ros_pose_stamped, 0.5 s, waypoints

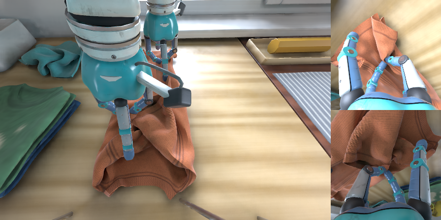R 273 72 48, -1 13 -99, -19 97 13, 0, tips 0 -7 121, 82 0 120, 0 4 119, -75 0 122. L 478 13 21, 3 2 -100, 17 -98 -2, 0, tips 0 8 121, 76 0 122, 0 -5 119, -76 0 122. Base. Head 0 56. Camera 148 0 239, 56 0 -83, 0 -100 0
right_pose: {position: {x: 0.2734, y: 0.0719, z: 0.0479}, orientation: {x: -0.094, y: 0.994, z: 0.063, w: 0.001}}
right_gripper: {position: 0.0000}
right_thumb: {thumb_x: 0.0000, thumb_y: -0.0074, thumb_z: 0.1208}
right_index: {index_x: 0.0815, index_y: 0.0000, index_z: 0.1197}
right_middle: {middle_x: 0.0000, middle_y: 0.0039, middle_z: 0.1193}
right_ring: {ring_x: -0.0751, ring_y: 0.0000, ring_z: 0.1218}
left_pose: {position: {x: 0.4781, y: 0.0133, z: 0.0209}, orientation: {x: -0.996, y: -0.086, z: -0.018, w: 0.010}}
left_gripper: {position: 0.0000}
left_thumb: {thumb_x: 0.0000, thumb_y: 0.0078, thumb_z: 0.1210}
left_index: {index_x: 0.0757, index_y: 0.0000, index_z: 0.1216}
left_middle: {middle_x: 0.0000, middle_y: -0.0051, middle_z: 0.1190}
left_ring: {ring_x: -0.0758, ring_y: 0.0000, ring_z: 0.1216}
base: {forward: 0.0000, left: 0.0000, turn_left: 0.000}
head: {pan: 0.002, tilt: 0.979}

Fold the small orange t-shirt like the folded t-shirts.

right_pose: {position: {x: 0.2671, y: 0.0885, z: 0.0433}, orientation: {x: -0.090, y: 0.994, z: 0.063, w: 0.001}}
right_thumb: {thumb_x: 0.0000, thumb_y: 0.0048, thumb_z: 0.1128}
right_index: {index_x: 0.0855, index_y: 0.0000, index_z: 0.1167}
right_middle: {middle_x: 0.0000, middle_y: -0.0123, middle_z: 0.1071}
right_ring: {ring_x: -0.0760, ring_y: 0.0000, ring_z: 0.1215}
left_pose: {position: {x: 0.4784, y: 0.0167, z: 0.0210}, orientation: {x: -0.996, y: -0.086, z: -0.018, w: 0.010}}
left_thumb: {thumb_x: 0.0000, thumb_y: -0.0046, thumb_z: 0.1131}
left_index: {index_x: 0.0765, index_y: 0.0000, index_z: 0.1215}
left_middle: {middle_x: 0.0000, middle_y: 0.0108, middle_z: 0.1079}
left_ring: {ring_x: -0.0757, ring_y: 0.0000, ring_z: 0.1213}
